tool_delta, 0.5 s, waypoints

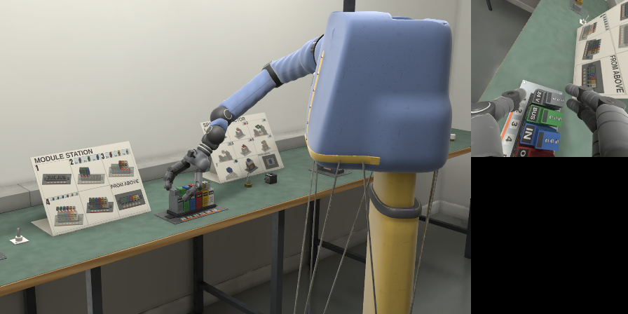R -222 741 2326, -56 76 -34, -74 -28 61, 74, tips 0 -55 176, 15 38 178, -15 44 178. Base. Camera 853, 0 25 97, 100 -1 0

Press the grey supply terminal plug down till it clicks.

R500501500500500500487t500512501i500501501m500497500 B500500500
